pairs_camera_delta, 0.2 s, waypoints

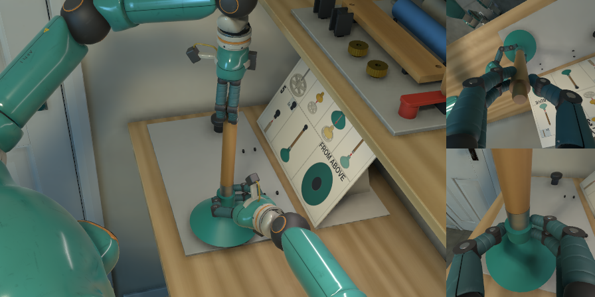R 11 104 1209, -47 -20 86, 87 -29 41, 31, tips 0 -27 145, 12 22 146, -12 20 146. L 13 -71 1073, -4 77 64, 19 -62 76, 17, tips 0 18 144, 12 -14 145, -12 -17 146. Base. Camera 944, 3 -77 -63

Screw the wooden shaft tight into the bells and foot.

R: position x=-1 y=+5 z=+3 rotation rx=-0.5 ry=-0.2 rz=-0.6 grip=-14 thumb thumb_x=+0 thumb_y=+23 thumb_z=-8 index index_x=+0 index_y=-22 index_z=-9 middle middle_x=+0 middle_y=-18 middle_z=-7 | L: position x=+2 y=+4 z=+3 rotation rx=-0.9 ry=+21.7 rz=+18.0 grip=-15 thumb thumb_x=+0 thumb_y=-29 thumb_z=-16 index index_x=+0 index_y=+21 index_z=-9 middle middle_x=+0 middle_y=+25 middle_z=-11 | base forward=+0 left=+0 turn_left=+0.0
